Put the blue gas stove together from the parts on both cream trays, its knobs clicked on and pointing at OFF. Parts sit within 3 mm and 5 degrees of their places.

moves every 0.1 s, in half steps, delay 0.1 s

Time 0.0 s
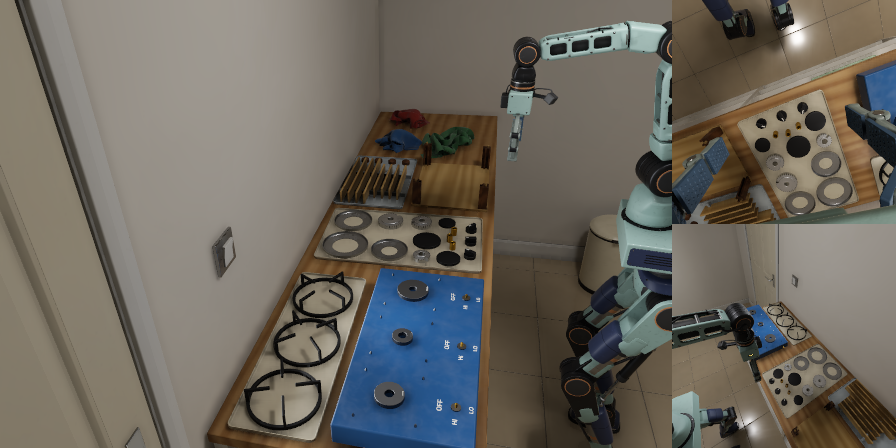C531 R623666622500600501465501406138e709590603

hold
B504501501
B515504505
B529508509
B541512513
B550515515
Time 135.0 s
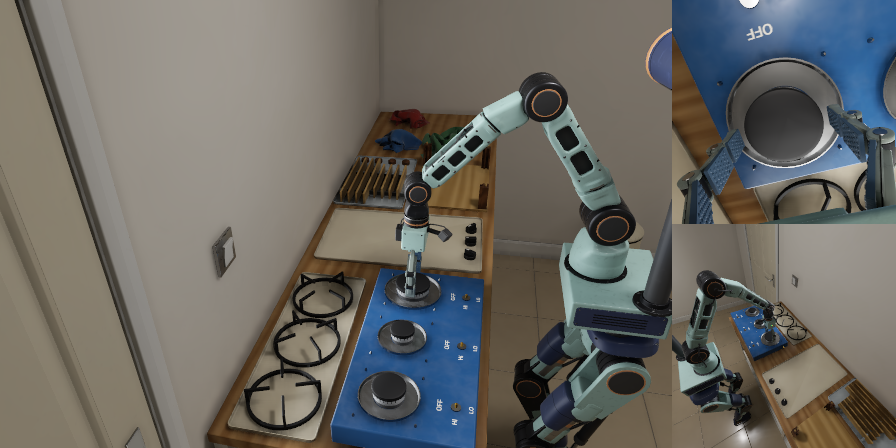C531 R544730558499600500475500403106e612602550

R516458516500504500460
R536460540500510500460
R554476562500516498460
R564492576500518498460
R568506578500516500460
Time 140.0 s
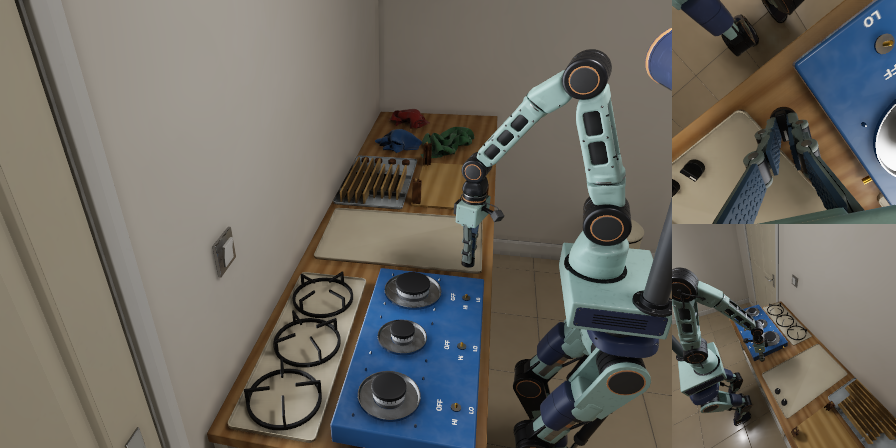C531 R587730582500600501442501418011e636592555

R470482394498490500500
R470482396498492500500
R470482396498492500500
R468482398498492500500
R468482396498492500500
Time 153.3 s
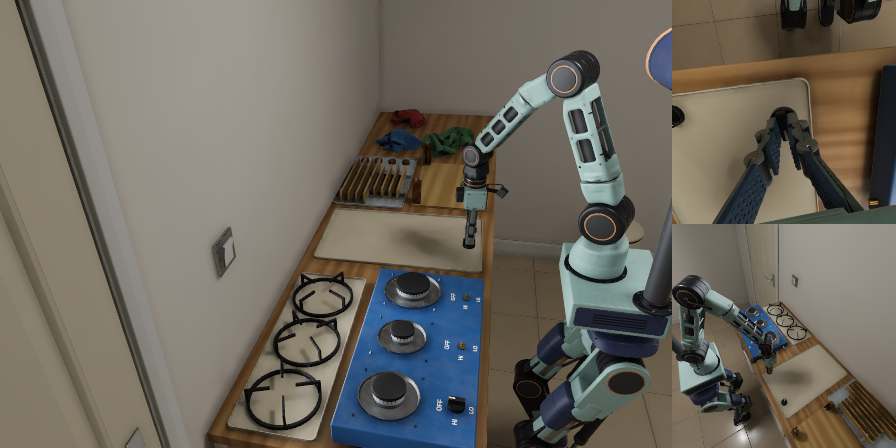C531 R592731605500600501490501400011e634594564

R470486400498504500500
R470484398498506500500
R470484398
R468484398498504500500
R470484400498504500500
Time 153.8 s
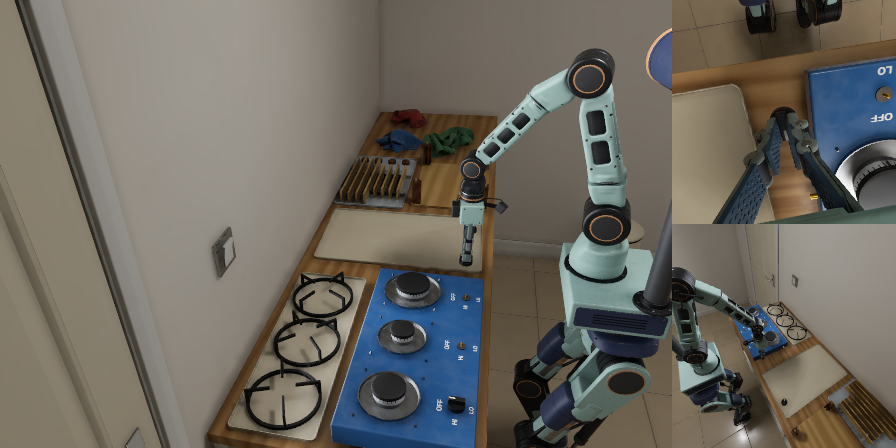C531 R584726577500600501486501401011e639591552

R468484396498506500500
R470486398
R470488400498504500500
R468490400498504500500
R468494400498504500500
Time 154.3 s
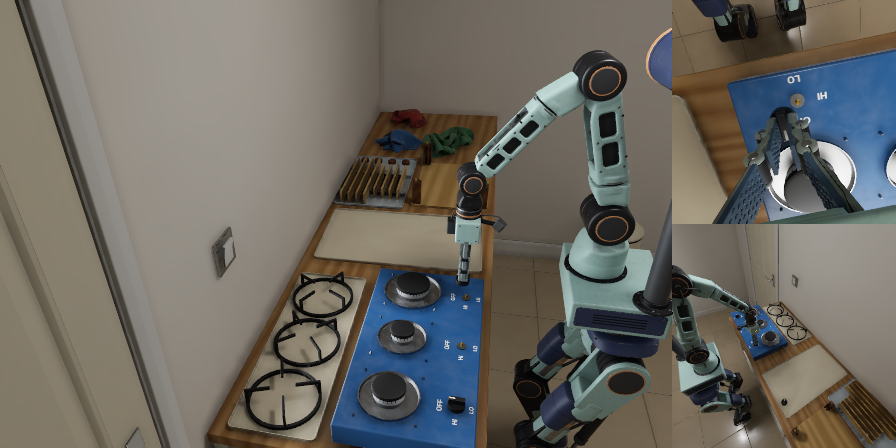C531 R576723552500600501482501402011e639591547

R468498396498506500500
R470500398
R468502398498504502500
R468506400498504502500
R470510402498504500500
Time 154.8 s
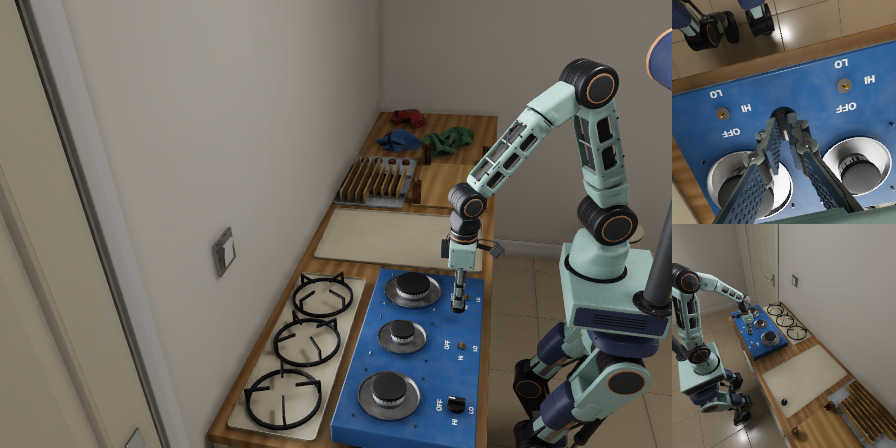C531 R566723521500600501477501403011e629594540

R472510410498504500500
R478508430498504502500
R486506452
R494504474
hold
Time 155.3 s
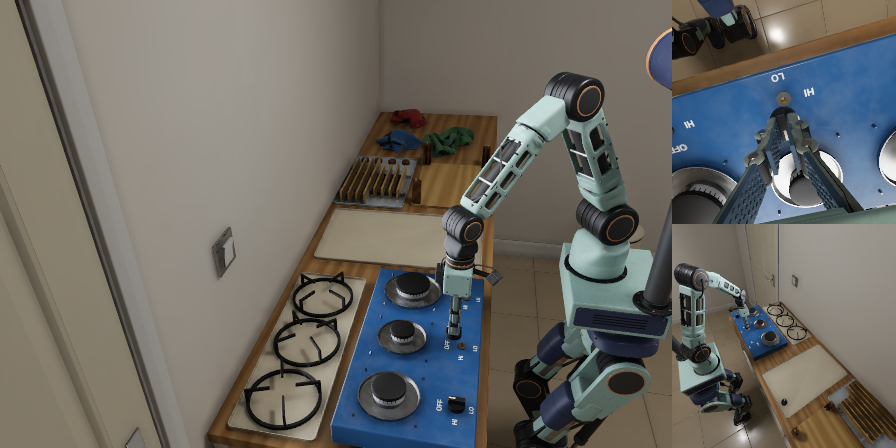C531 R561725504500600501475500403011e622598533

hold
hold
R498500500
hold
R506502498
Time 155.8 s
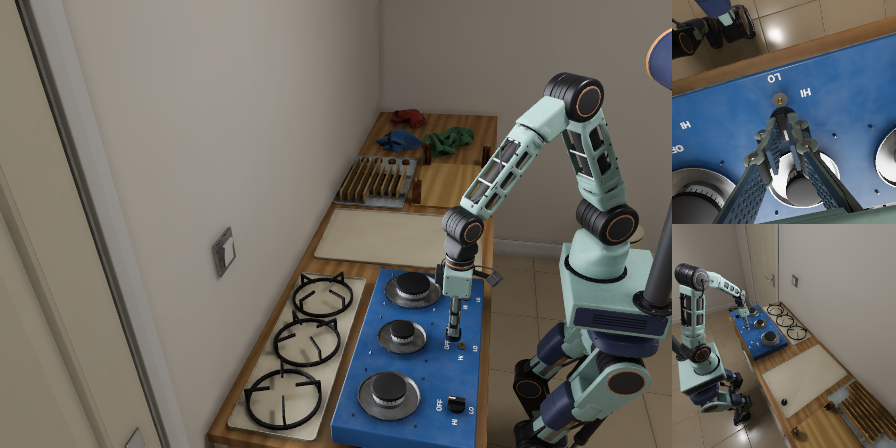C531 R561725504499600500475500403011e622598534

R516504496
R522504494
R524504494
R516506494
R508508496
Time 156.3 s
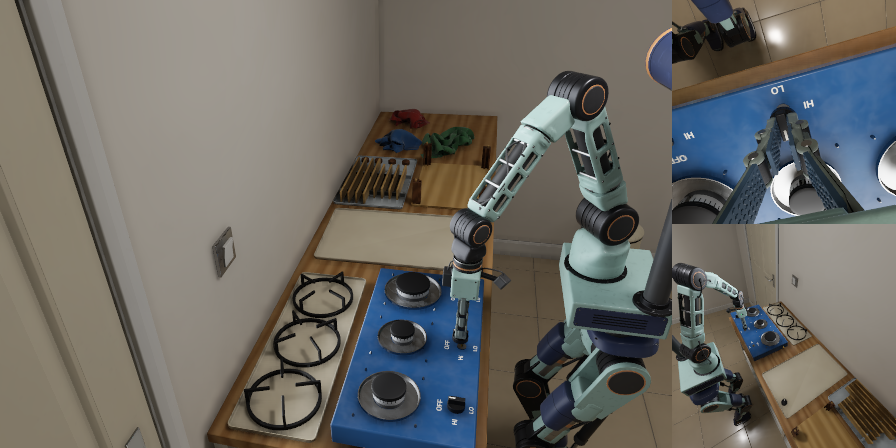C531 R566726502499600500475500403011e624597533

R502510500
R500512502
R500510500
hold
hold
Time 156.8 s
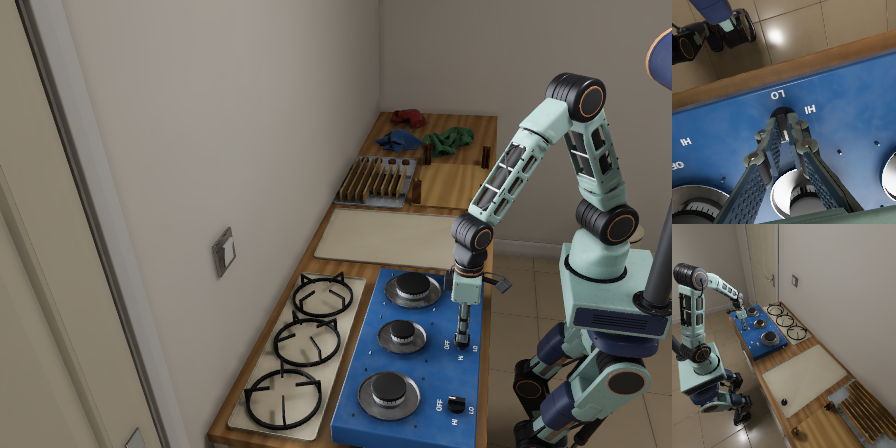C531 R566729502499600500475500403011e622597533

hold
R498506502
R500512502
R498516500
R498514500
R498514500
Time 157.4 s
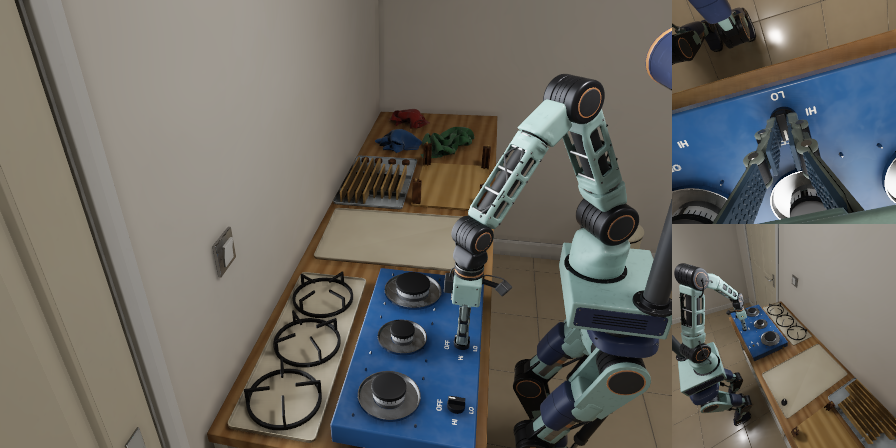C531 R566731502500600500475500403011e621598532

R498520500
R498526500
R498532502
hold
hold
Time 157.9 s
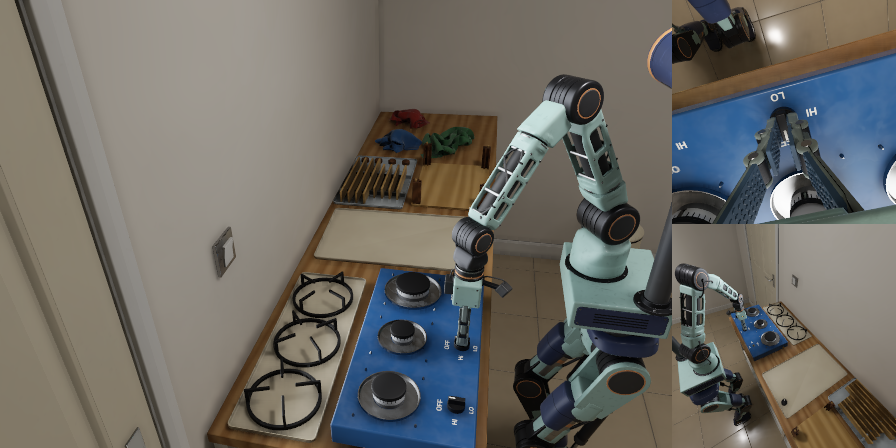C531 R567732502499600500475500403011e620598532

R498518502
R498508500
R498502500
R498498502
R498496502
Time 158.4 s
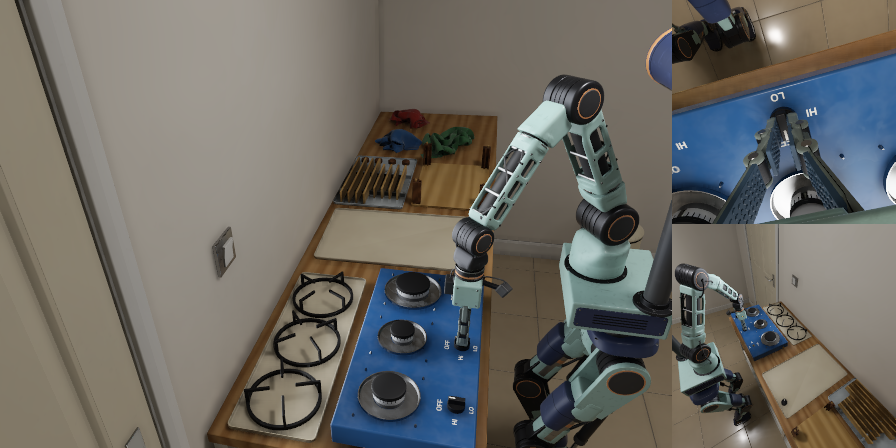C531 R567732502499600500475500403011e621598532

hold
hold
R498498500500500498512
hold
R498500500
hold
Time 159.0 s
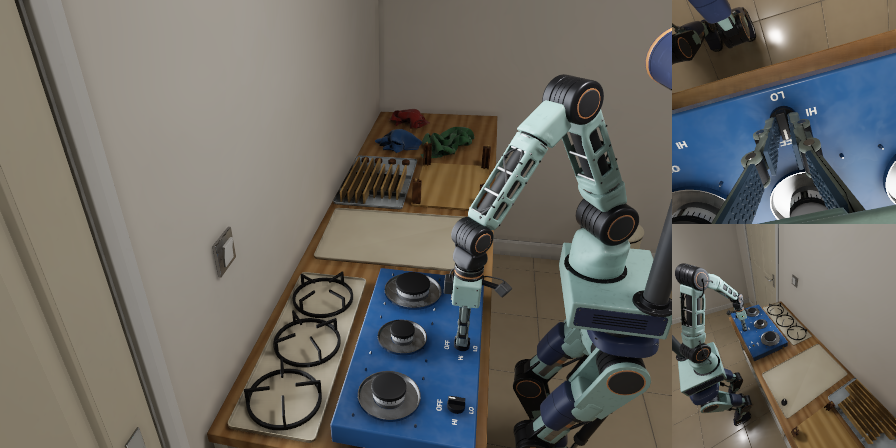C531 R566731502499600500475500403023e621598532

hold
hold
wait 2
R502474506500498500500
R504452518500494500503
R514452550500490500500
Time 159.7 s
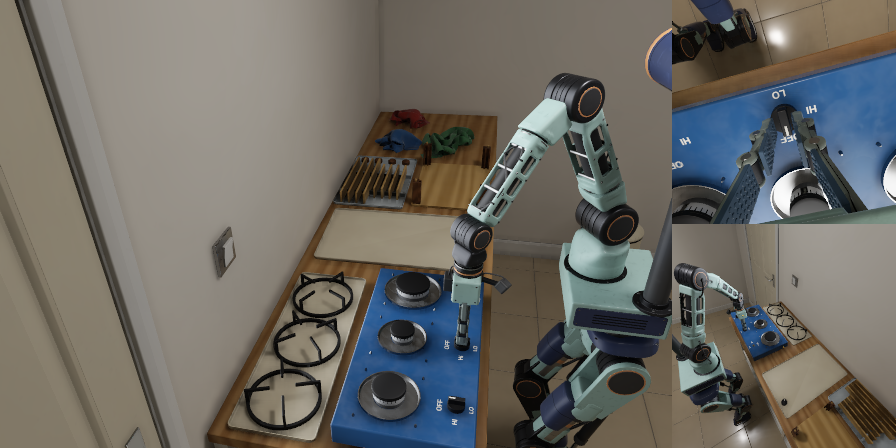C531 R566728503500600500476500403023e622597533

R522468582500486500500
R526486602500484500500
R528502606502484500500
R528510606502482500500
R528514606502482500500
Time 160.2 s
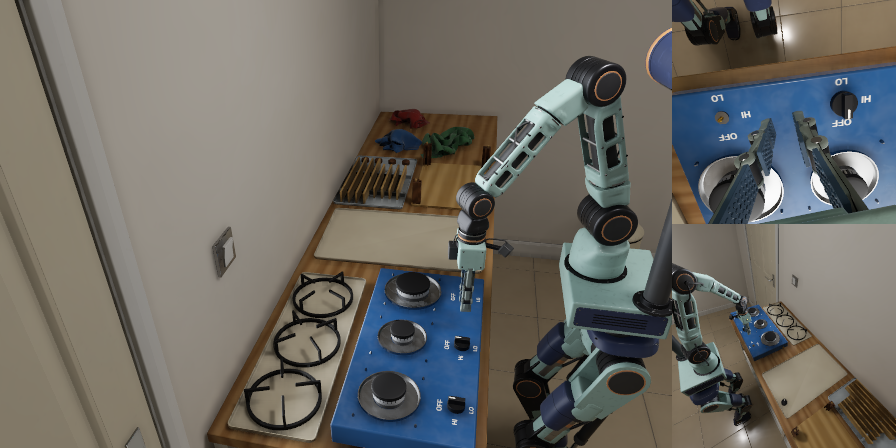C531 R574723530499600500492500400026e637591543

R526516606502484500500
R526516606502482498500
R526514602502482498500
R528514606502482500500
R528514604502482500500
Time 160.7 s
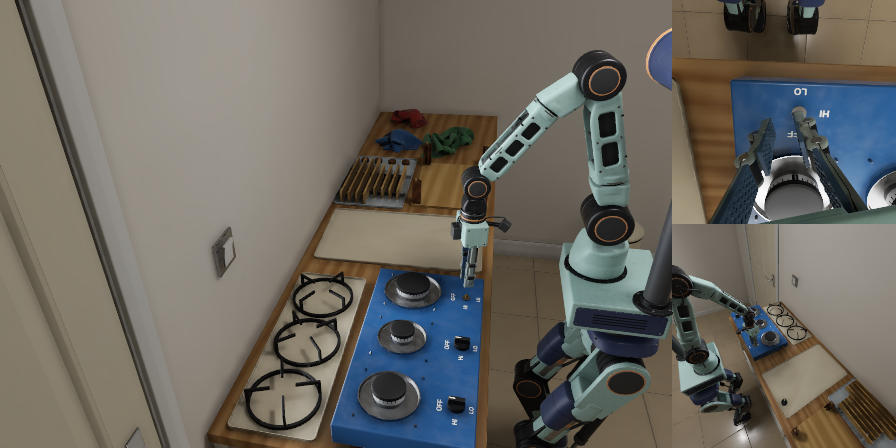C531 R581726556500600500507500400026e639591548

R526514604502484500500
R526514604502484500500
R526514606502482500500
R526514604502482500500
R526514606502482500500
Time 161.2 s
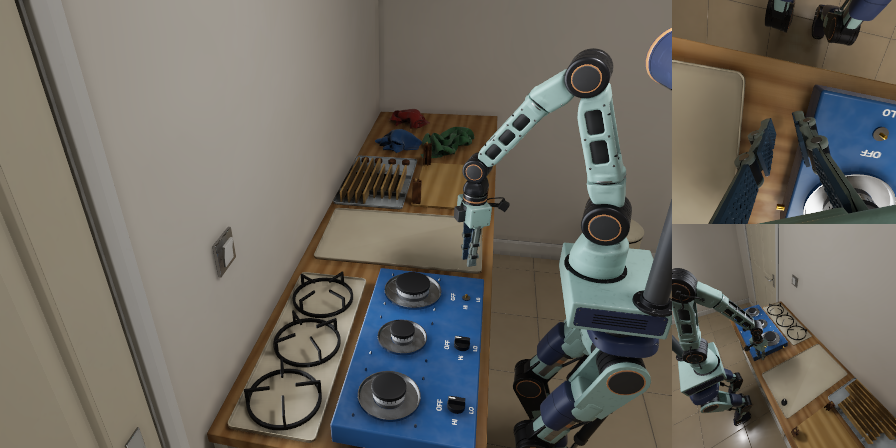C531 R588730585499600499523499403026e638592556

R526514606502482500500
R528514608502482500500
R528514608502482500500
R526514604502484500500
R526514606504484500500
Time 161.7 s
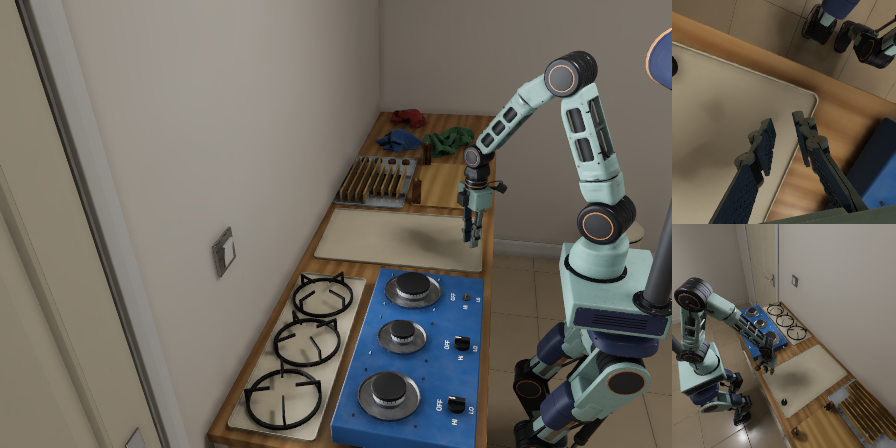C531 R597735618500600499540499409026e633598574

R526512604504482500500
R526512604502482500500
R526514604502484500500
R526514602502484500500
R524510594502484500500
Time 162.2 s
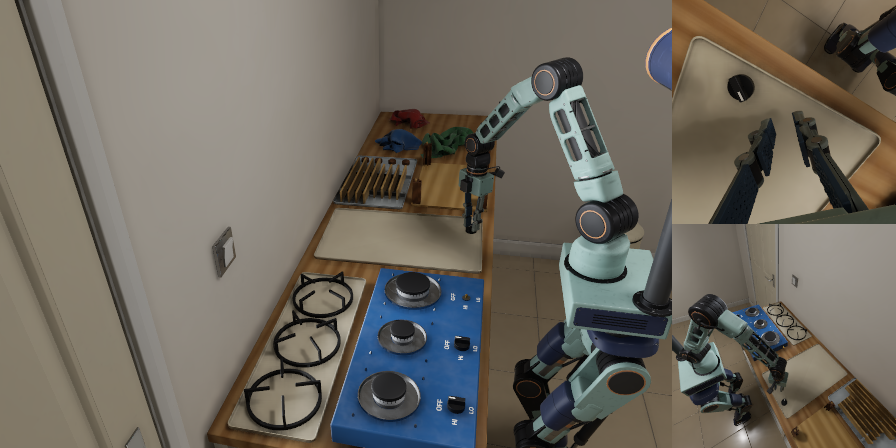C531 R604738644500600499553500415026e633604588

R520508576502488500500
R512506552502492500500
R506502526
hold
R500500500
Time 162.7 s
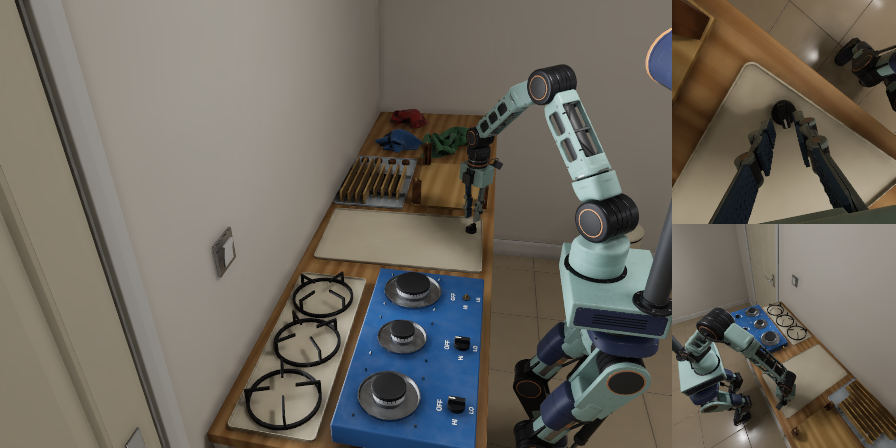C531 R608740659500600500560500420026e634611598

hold
R500502500
R500516498
R500530498
R498534500
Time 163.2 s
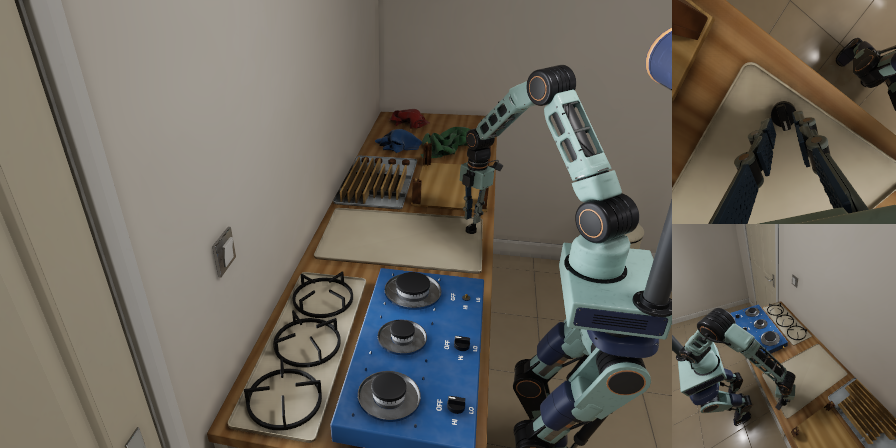C531 R608743659500600500560500420026e634613600

R500530500
R500522500
R500516500
R500508500
hold
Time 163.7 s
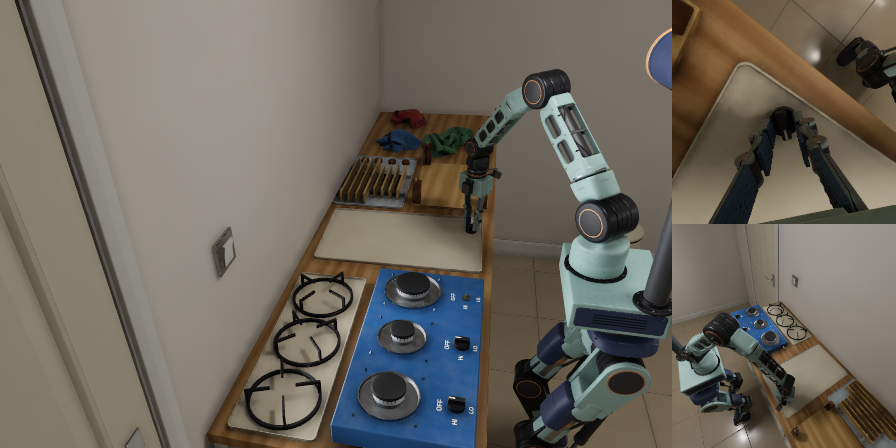C531 R608749659500600500560500420026e632615602

R500500500
R500500500500500500474
hold
hold
hold
hold
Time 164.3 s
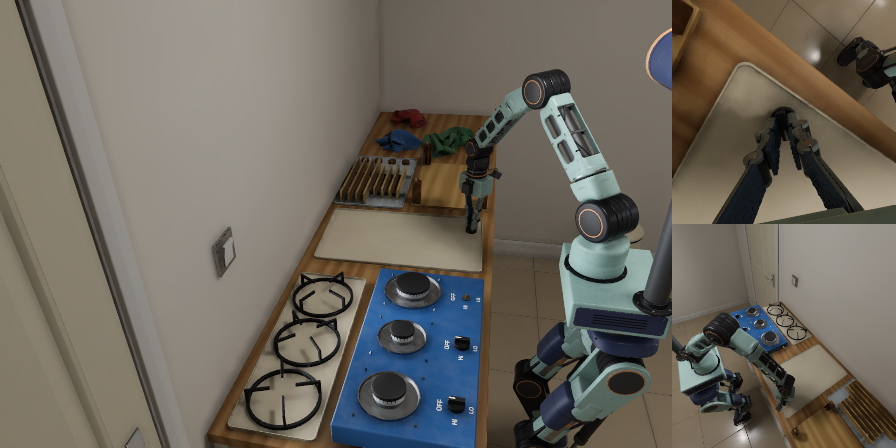C531 R608749659500600500560500420012e632615602

hold
hold
hold
R500482500
R498462494500502500500
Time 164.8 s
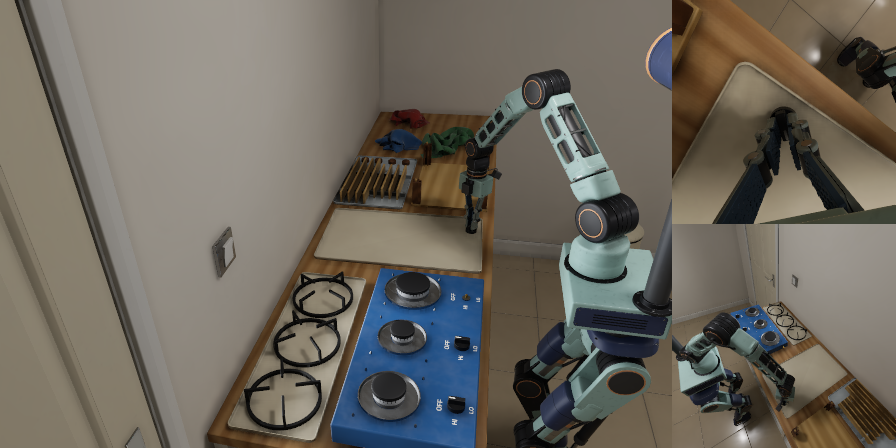C531 R608749659500600500560500420011e632615602

R492446470500510500500
R482442444500518500500
R474448420500522500500
R472462408498522498500
R472472404498522498500
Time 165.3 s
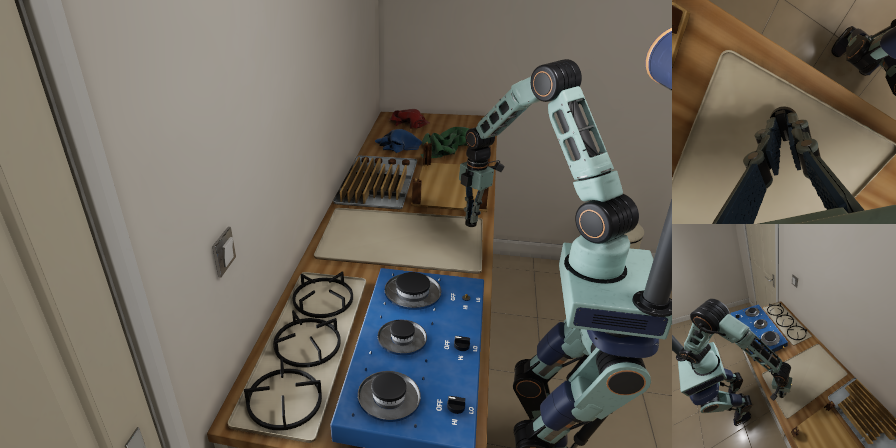C531 R603735645500600501548501413011e633603585

R472478404498522500500
R470480400498522500500
R470480400498522500500
R470482404498522500500
R470482404498522500500
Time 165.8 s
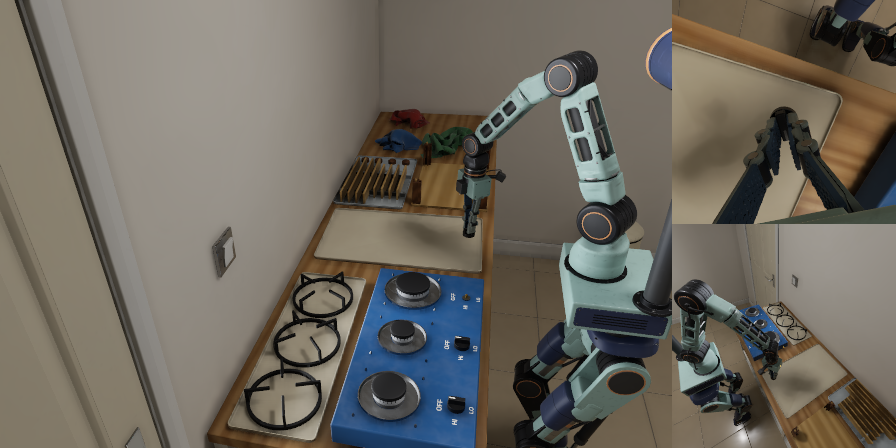C531 R595728618500600501529501404011e635595568

R470482400498524500500
R470482402498524500500
R470484404498522500500
R470488400496522500500
R470494400496522500500
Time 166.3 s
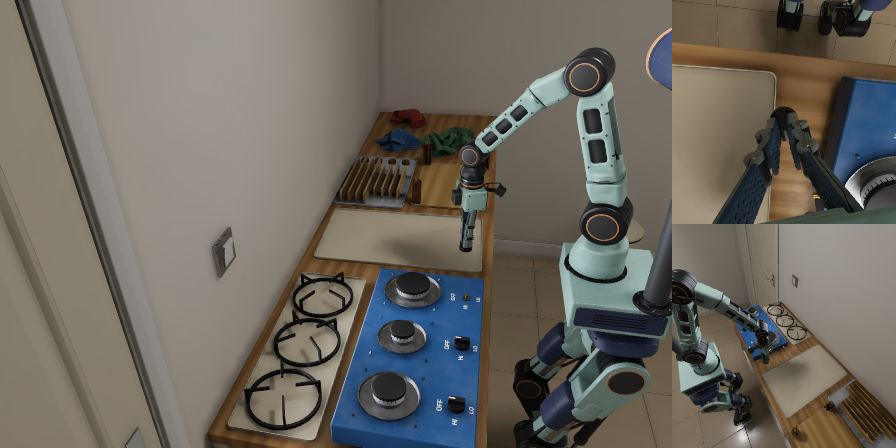C531 R587724593500600502509502400011e639592557

R468496400498524500500
R470500400498524500500
R470504400498522500500
R470508406498522500500
R472510414498520500500
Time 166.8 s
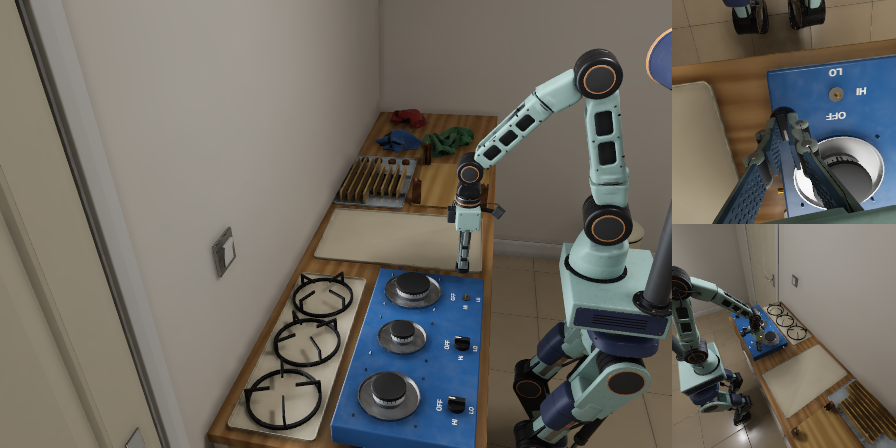C531 R578723563500600501486501401011e638591549

R480510430498516500500
R486508452498512502500
R492504478
hold
R500500500500500500500
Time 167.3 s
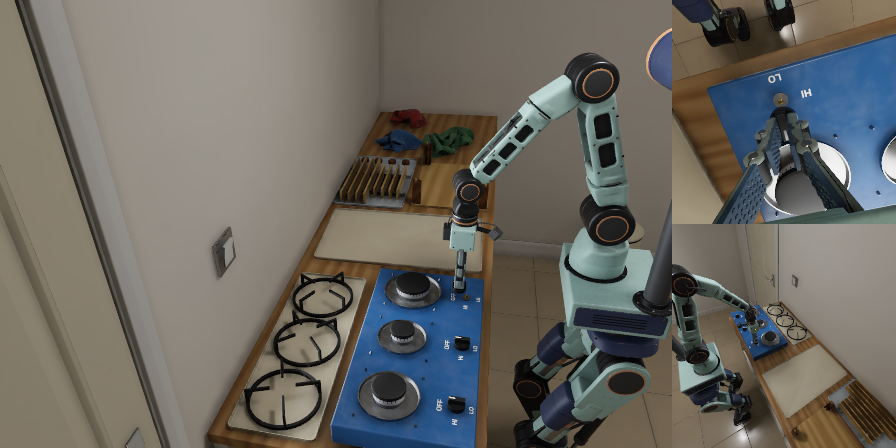C531 R574726549500600500475500403011e635592547

hold
hold
R510500498
R522502496
R524504494
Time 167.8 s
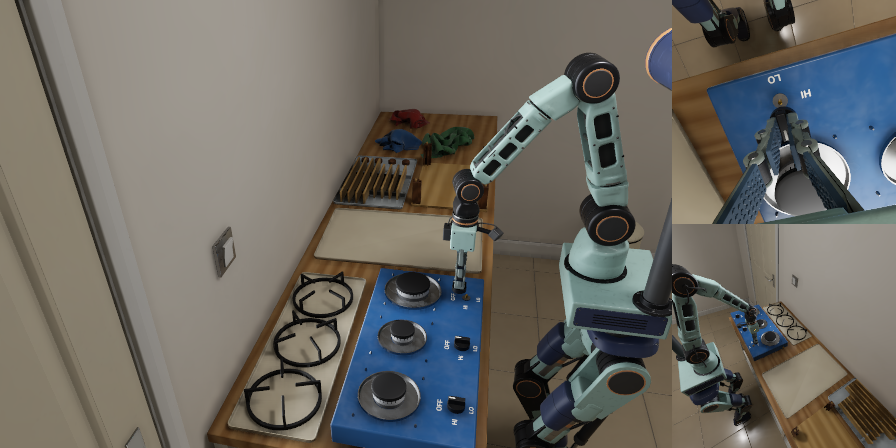C531 R575726549500600500475500403011e637591547

R520504494
R512506496
R504508498
R500512500
R500512502
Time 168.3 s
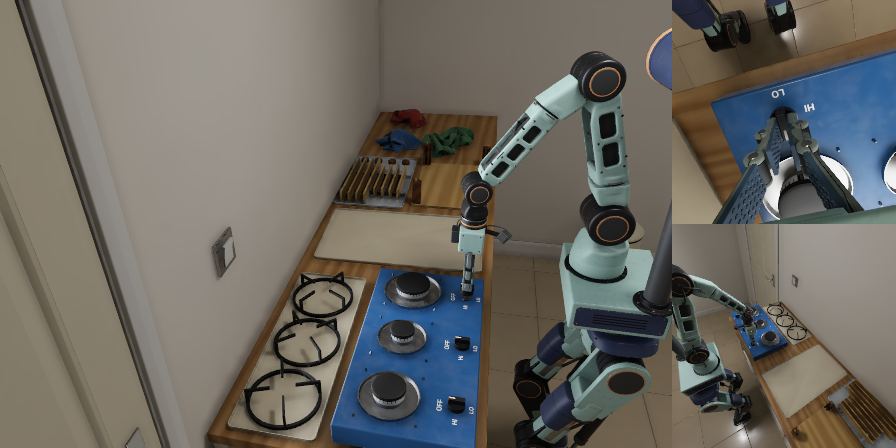C531 R579727548500600500475500403011e637591546

hold
hold
hold
R500506498
R500512498
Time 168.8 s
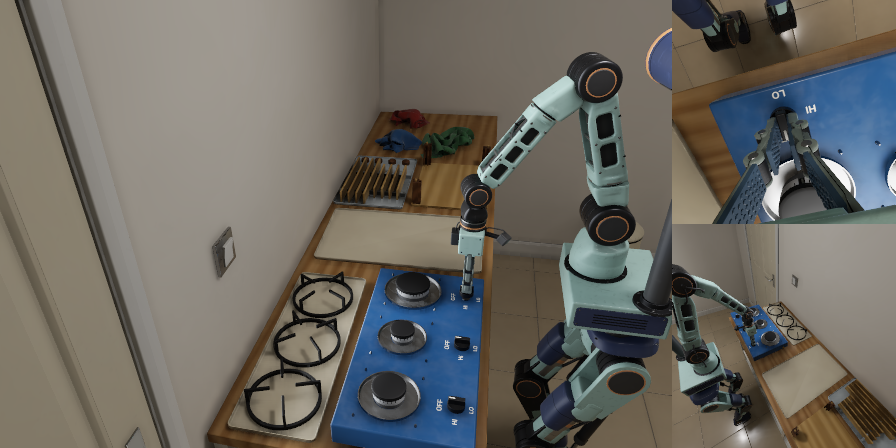C531 R579729548500600500475500403011e636592547

R500516500
R500516500
R498512500
R498516500
R498522500
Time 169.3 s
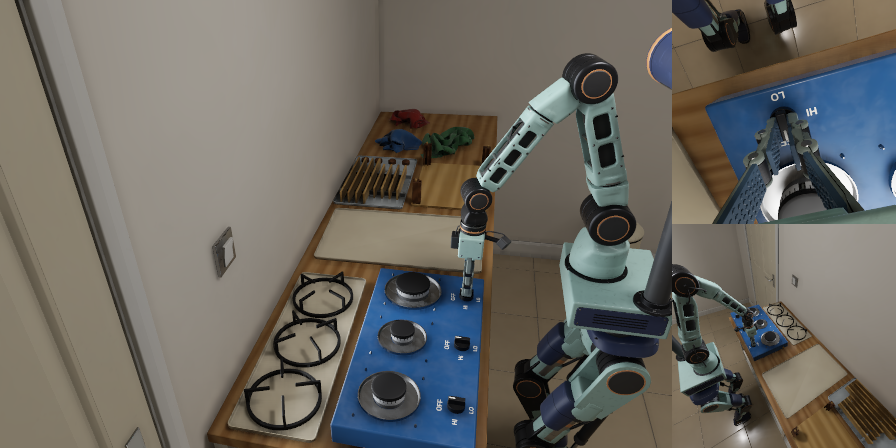C531 R579731548500600501475500403011e634592547

R500526500
R498526502
hold
hold
R498516500
R498506500
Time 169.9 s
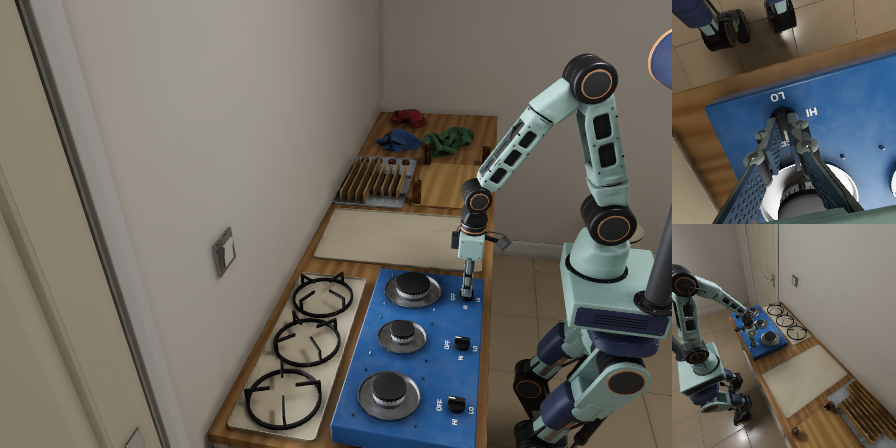C531 R579731548500600501475500403011e634592547

R498500500
R498496502
hold
hold
R498496500500498500512
R498498500
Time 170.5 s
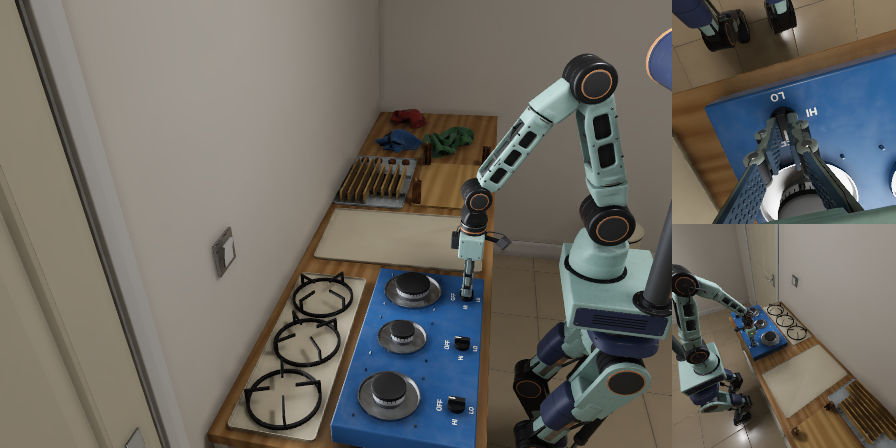C531 R579731548499600501475500403011e634592547

hold
hold
hold
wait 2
R498476500
R492452496500498502497
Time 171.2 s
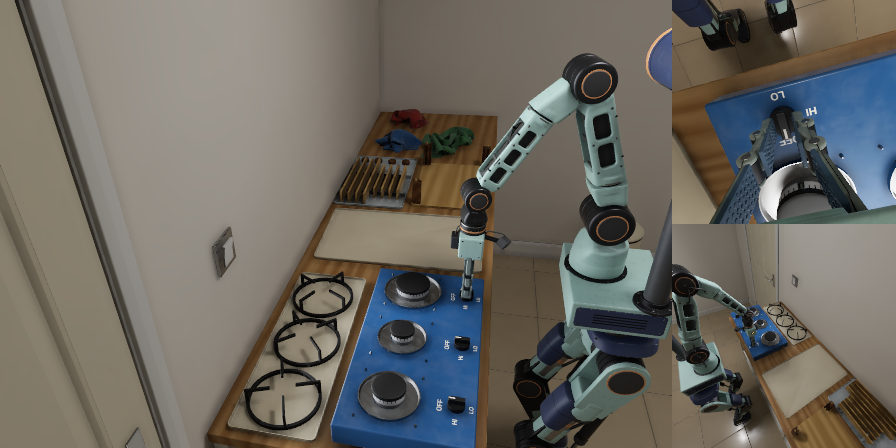C531 R579731548500600501476500403023e636592547

R472442482502496506500
R446444466502494508500
R426464454502492508500
R416486448502492510500
R410500446502492512500
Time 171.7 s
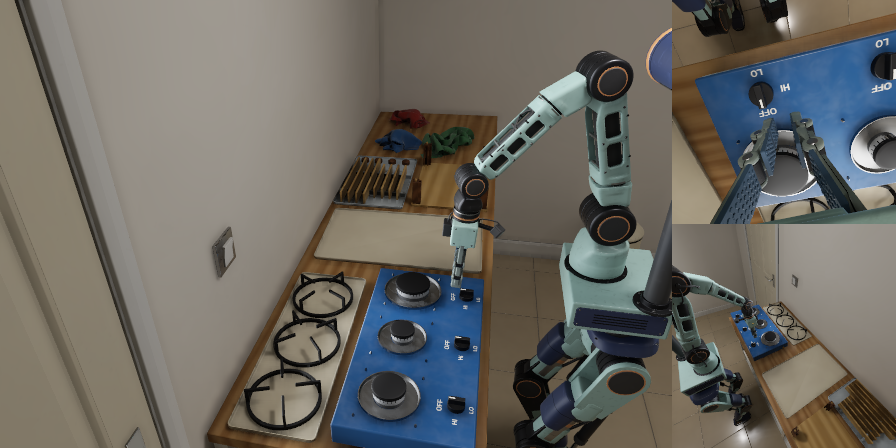C531 R565717540493600502481501402020e636592544

R410506446500492512500
R410510446500492512500
R412512446502492512500
R412510446502492512500
R410510446500492514500
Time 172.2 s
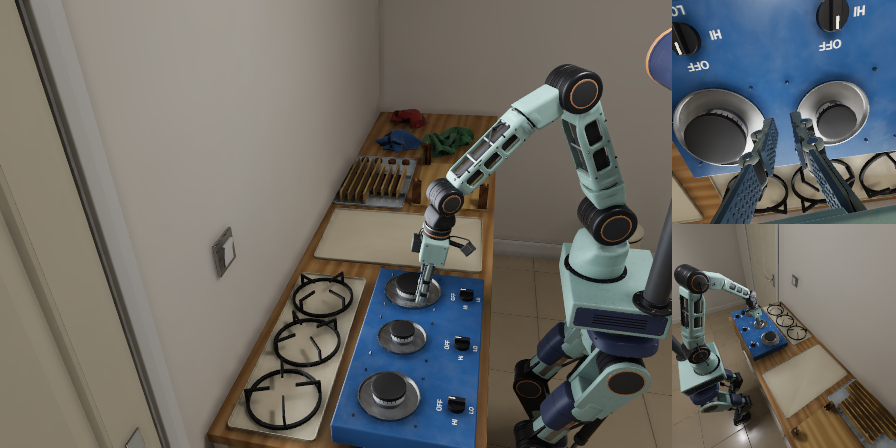C531 R541720525483598503488501401020e619598540

R412512448500492514500
R414510448500492512500
R414510448500492512500
R412514448498492514500
R410516448498492514500
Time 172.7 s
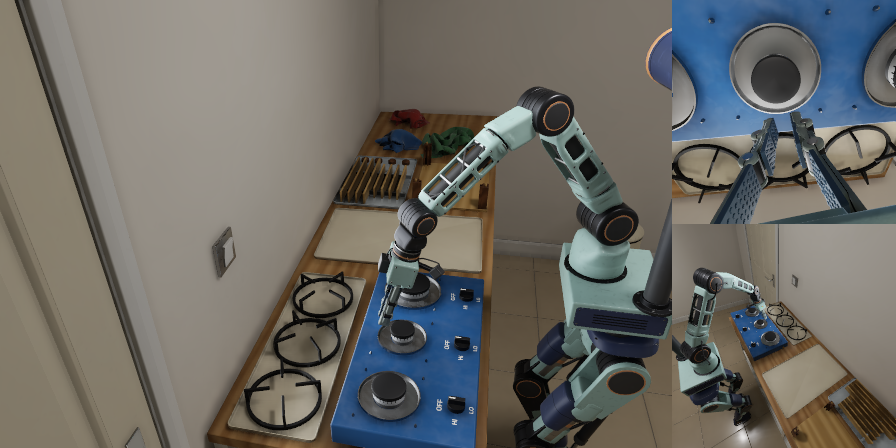C531 R519722512474596502495501400020e607606534

R412518448500492512500
R414520448500492512500
R412522448500490514500
R414524450498492514500
R414528450498492514500
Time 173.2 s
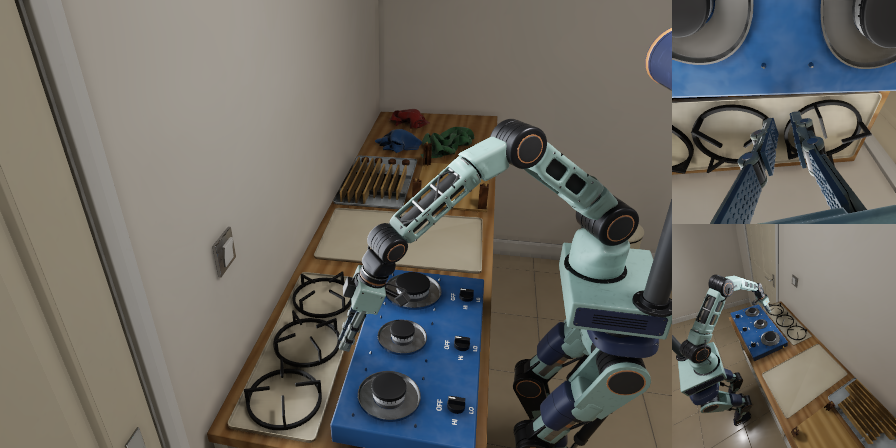C531 R494728497464593499503501400020e593621526

R418530452498492512500
R426528456498492512500
R442522466498494510500
R458516476500496508500
R478508490
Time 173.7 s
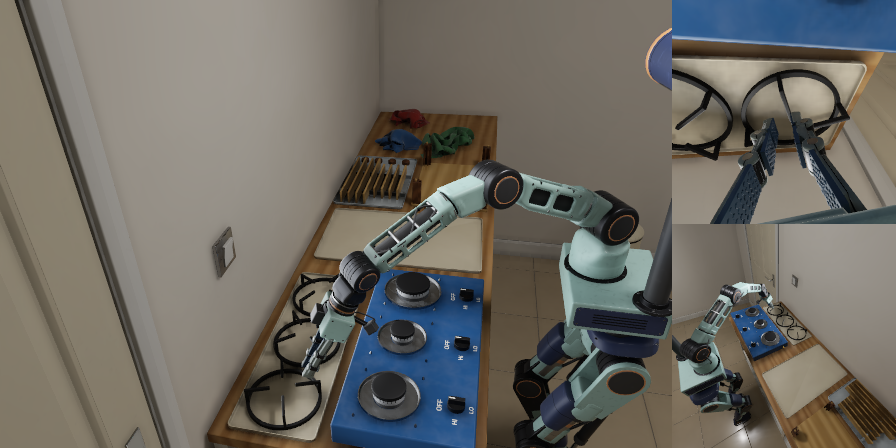C531 R473735484455589496510500401020e580644519

R494502498
hold
R500500500
R500504500
R500520500
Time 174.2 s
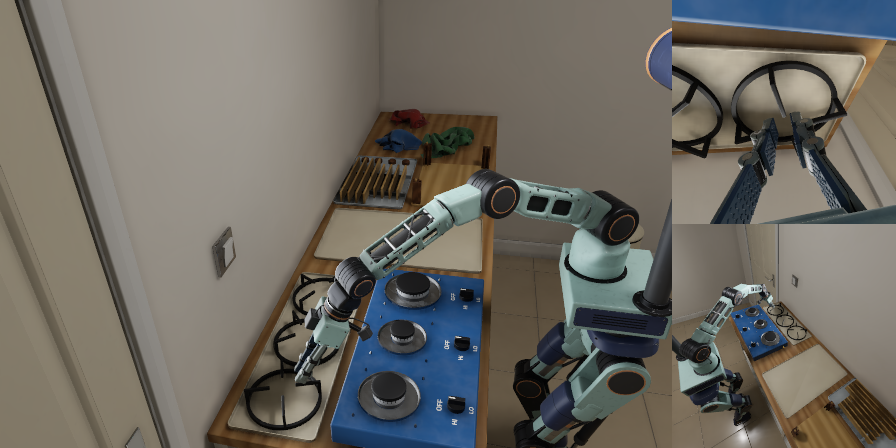C531 R471736483453588495511500401020e580645518

R500536500500498500500
R498536500
R498524500
R500512500
hold
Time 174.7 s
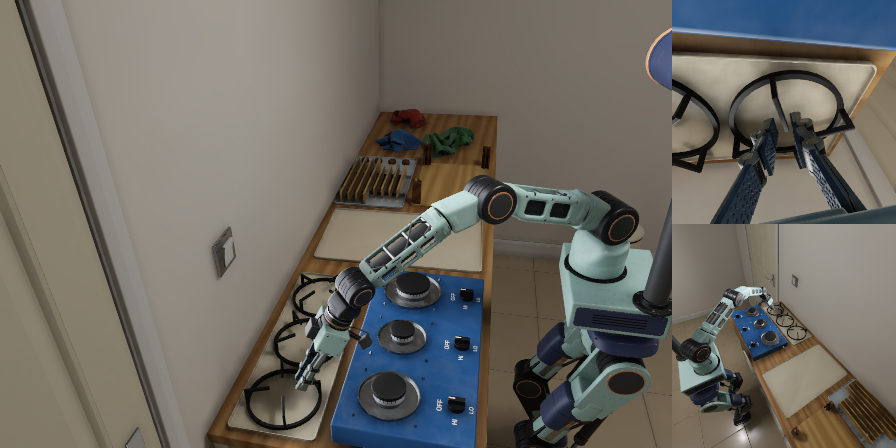C531 R471744483454588495511500401020e579648518

hold
R500500500498500500480
hold
hold
hold
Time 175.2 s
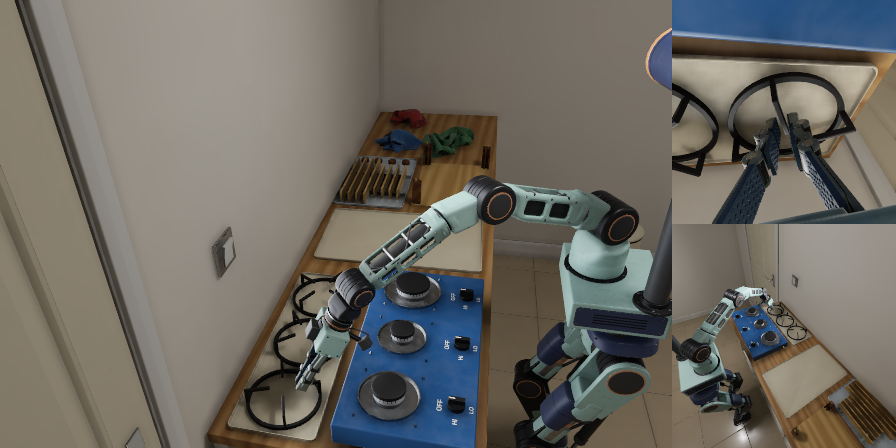C531 R471744483454588494512500401006e579648518

hold
hold
hold
hold
R502478500500502500500
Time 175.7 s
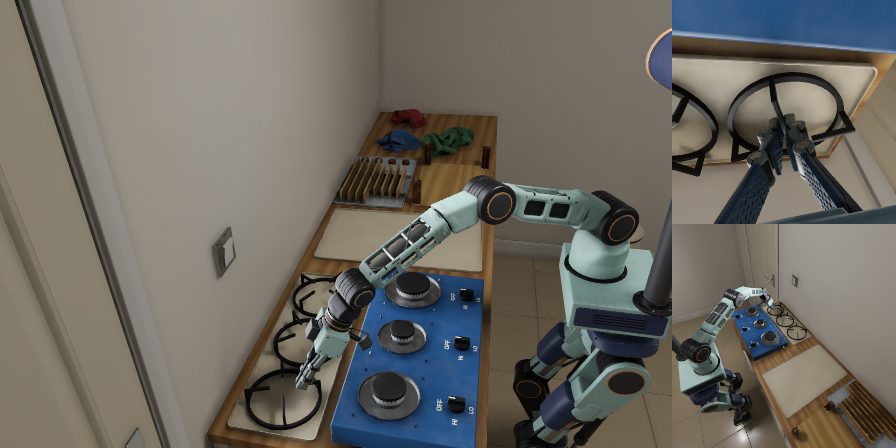C531 R471744483454588494512500401006e579648518

R506456500
R518426492500508502500
R540412486500512502500
R562410478500514502500
R576422476500514502500
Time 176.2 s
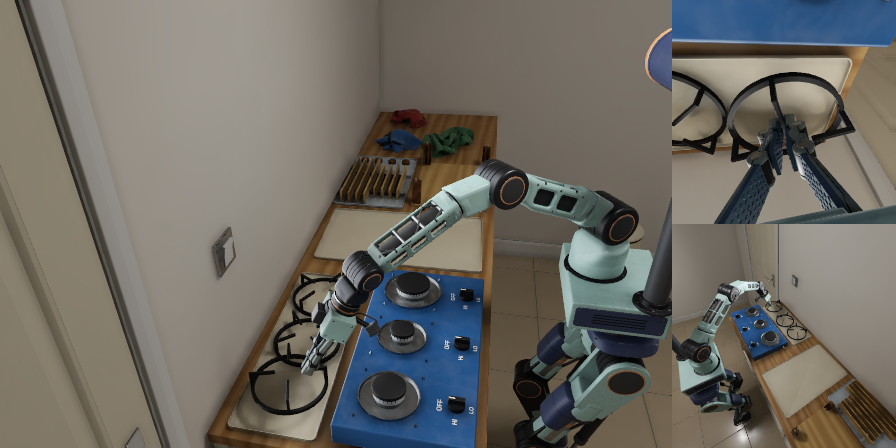C531 R479726480453589498503500400005e587633516

R586436472500514500500
R590446470502514500500
R594454468502516500500
R600458466500516500500
R602470466500514500500
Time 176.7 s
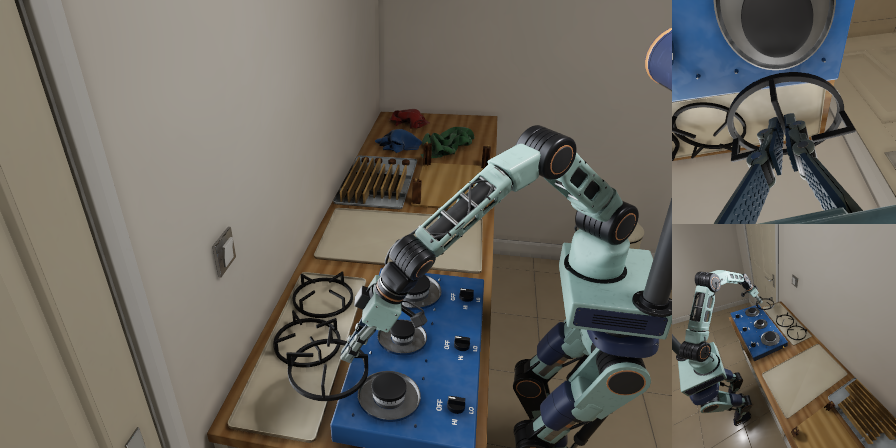C531 R504712471454588505488500401005e607614509

R600486468500514500500
R598504468502514500500
R590516470502512500500
R570524476500510500500
R546522486500508500500
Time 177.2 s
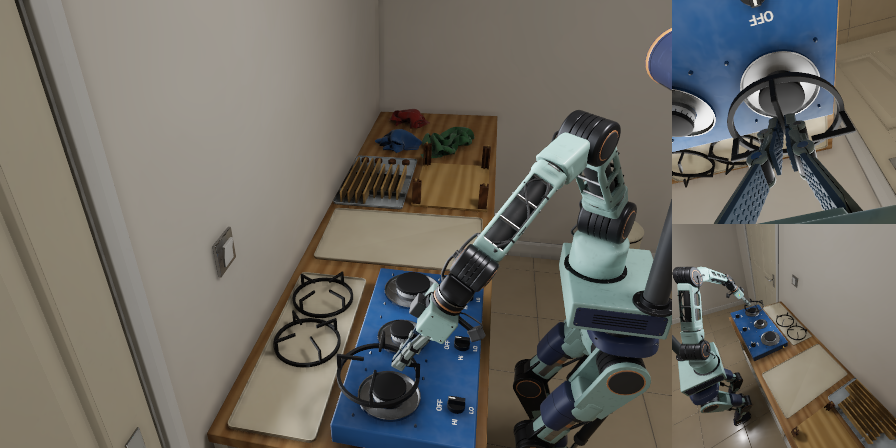C531 R527712464454588511477500403006e620608504

R522512494
R508502498
hold
hold
R498502498
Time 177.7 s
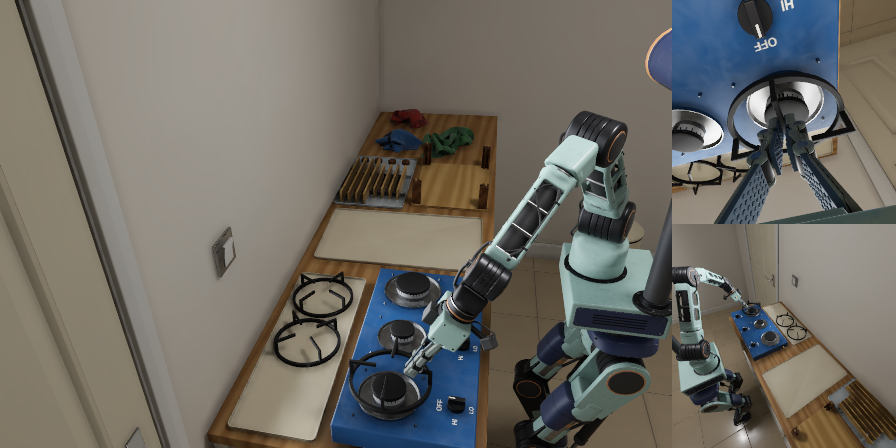C531 R532715462455589512475500403006e623608502

R498508498500498504500
R498518500
R500526500
R500530500
R502530500
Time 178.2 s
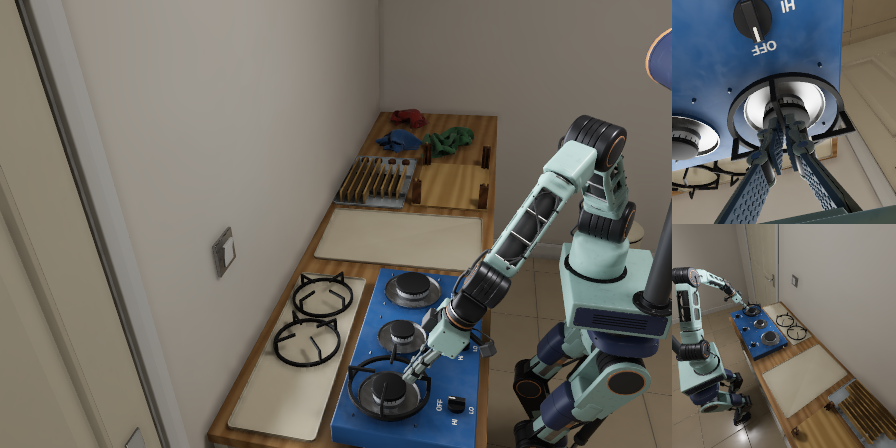C531 R531720462454588511476500403006e622610500

R502522500
R500514500
R500504500
hold
hold
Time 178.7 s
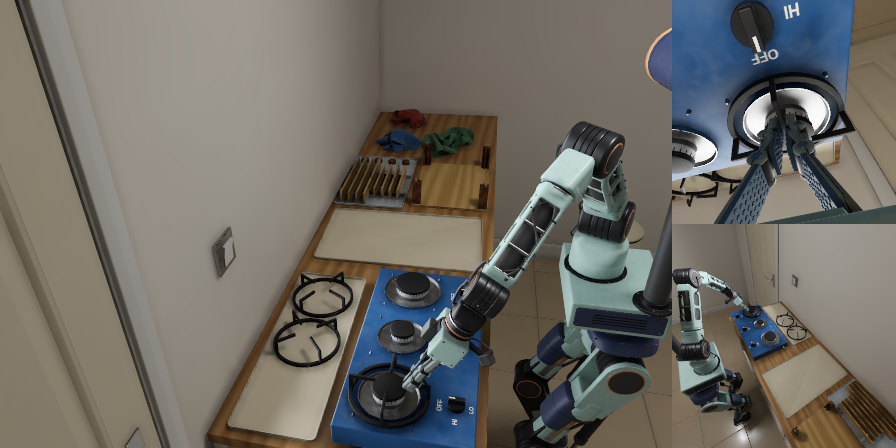C531 R531725462454588511476500403006e620612498

hold
R500504500
R502508500
R502506500500500502500
R502502500500500500512
hold
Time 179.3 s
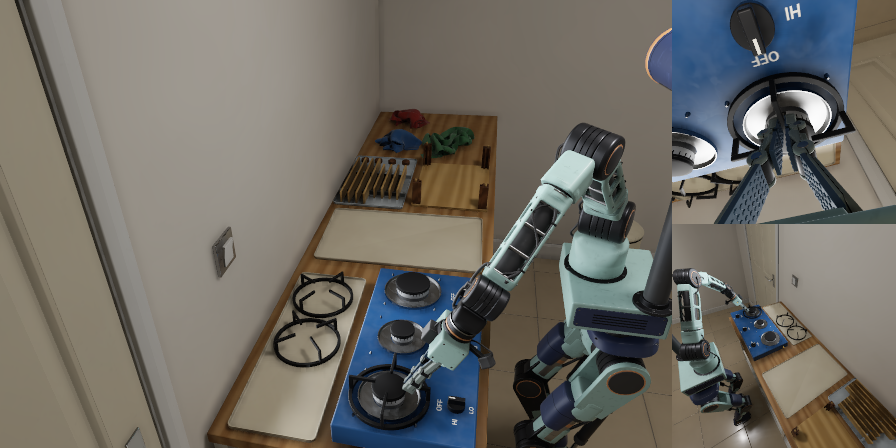C531 R531727462454588511476500403006e620612497

R500500500
hold
hold
hold
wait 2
R500474502
